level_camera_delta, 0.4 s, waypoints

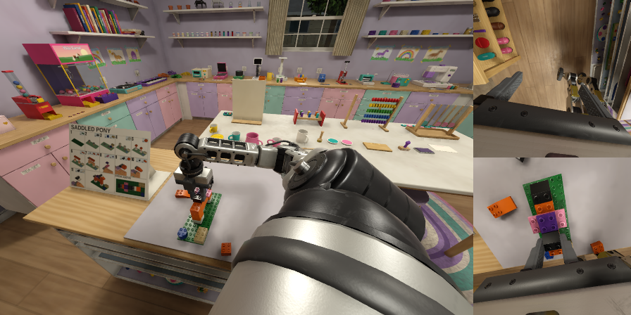R -136 440 373, -1 100 0, 98 1 -20, 30. L -473 184 -258, 0 100 0, 53 0 85, 110. Base. Head -58 36. Camera 561, 0 59 81, 100 0 0

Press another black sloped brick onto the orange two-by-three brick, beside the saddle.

R500502502500500500470 L500500500 B500500500 E501500
